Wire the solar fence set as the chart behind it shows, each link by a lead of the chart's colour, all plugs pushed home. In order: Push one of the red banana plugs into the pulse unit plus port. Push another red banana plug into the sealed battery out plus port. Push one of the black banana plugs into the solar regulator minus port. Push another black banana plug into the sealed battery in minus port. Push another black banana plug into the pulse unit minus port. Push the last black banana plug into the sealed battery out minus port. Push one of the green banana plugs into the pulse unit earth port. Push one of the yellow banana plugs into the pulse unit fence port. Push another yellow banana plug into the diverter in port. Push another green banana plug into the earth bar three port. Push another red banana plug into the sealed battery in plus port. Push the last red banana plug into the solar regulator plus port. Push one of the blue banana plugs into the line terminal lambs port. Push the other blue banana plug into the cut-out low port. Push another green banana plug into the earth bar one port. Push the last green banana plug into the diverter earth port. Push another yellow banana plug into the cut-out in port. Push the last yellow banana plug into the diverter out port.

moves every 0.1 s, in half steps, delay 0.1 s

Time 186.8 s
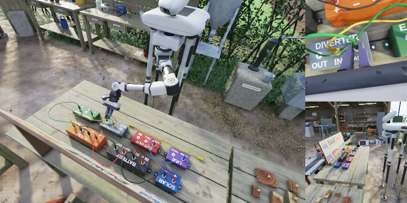C545 R438694396471574439410500543011e539627412

R500512500e500512500
Re500498498
hold
R500500500
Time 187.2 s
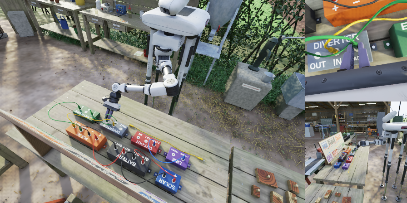C545 R438696396471574439410500543011e539628412

hold
R500502500
R500510502
R500520502
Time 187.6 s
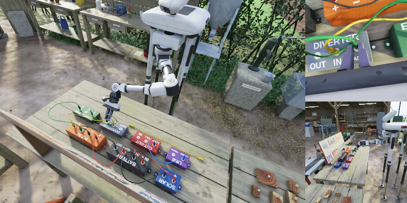C545 R438696396471574439410500543011e539628412

R500528502
R500530500
R500524502
R500524502
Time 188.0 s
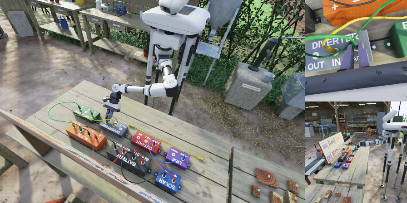C545 R438698396471573438410500543011e539630412

hold
hold
R500510502
R500500502506500497511
R500498502
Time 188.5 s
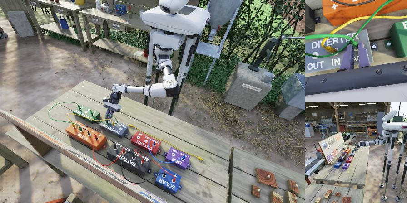C545 R438698396471573438410500543011e539630412

hold
hold
hold
hold
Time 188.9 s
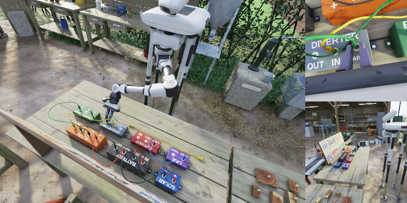C545 R438698396472574439410500543022e539630412

R502500502500500500503
R505496507e506488499
R510492515502500502500
R516486524509492505500
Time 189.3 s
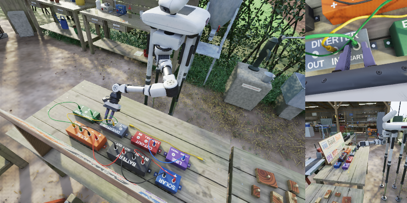C545 R438698396471574439410500543025e539629412

R523484531520482509500
R533480534532472514500
R544478528541466518500e562516509
R553478519543462520500e571516514
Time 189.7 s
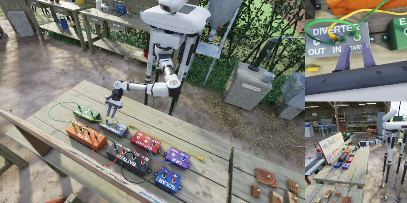C545 R443695402473580446406490532025e544630412

R556482510544462522500e582522521
R557482500544462522500
R558486496545462520500
R557490490545462520500
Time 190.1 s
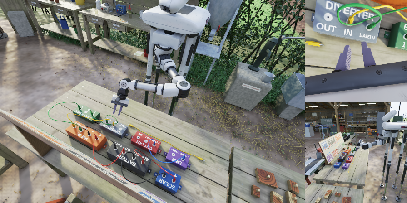C545 R454690405472589465405470500025e560634416

R557490486545462520500
R556492484543462520500
R556494482543462520500e564540541
R556498480544462522500e559540544
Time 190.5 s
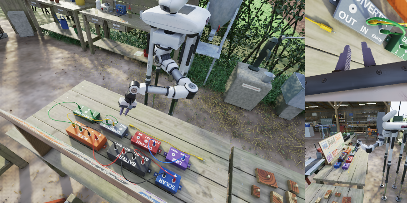C545 R466688402465593486414462464025e575643424

R556500480546462522500
R556506480545462520500
R554516480543464520500
R550524481543464520500
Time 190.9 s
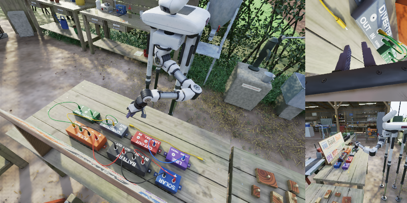C545 R477688398452588503434467432025e586652433

R546530481543462520500
R536534485545462520500
R526536486543462520500e512550541
R519532489537468517500
